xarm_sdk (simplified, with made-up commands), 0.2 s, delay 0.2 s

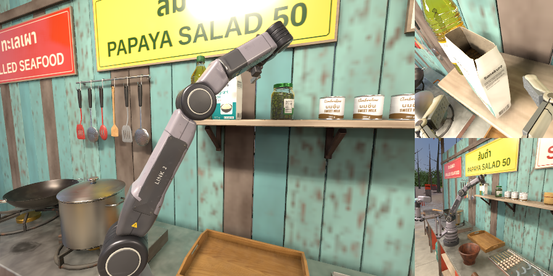R 392 157 760, 3 92 -38, 100 -3 0, 92. Camera 17 -415 630, 40 91 -11, 92 -40 0
arm.set_servo_cartesian([392.0, 157.1, 759.6, 179.9, -67.6, 88.3])
arm.set_gripper_position(850)

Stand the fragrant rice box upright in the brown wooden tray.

arm.set_servo_cartesian([393.1, 208.3, 757.5, 180.3, -68.2, 88.0])
